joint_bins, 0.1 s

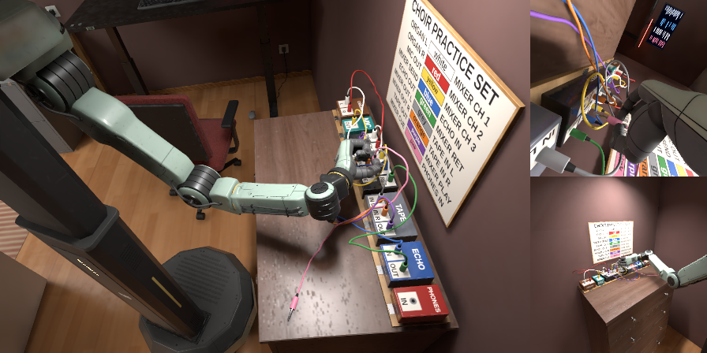R joints 89 37 69 76 -79 -152, 326 -706 133, 61 -76 -23, 78 62 2, 0, tips 23 44 128, 25 69 130, 8 54 75, -13 51 68. Torso joints 682. Base. Camera -319 -712 797, 57 32 -76, 36 -92 -12

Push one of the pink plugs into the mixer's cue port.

128 128 127 128 128 127 1 128 128 128 128 128 128 128 128 128 128 128 128 128 128 128 128
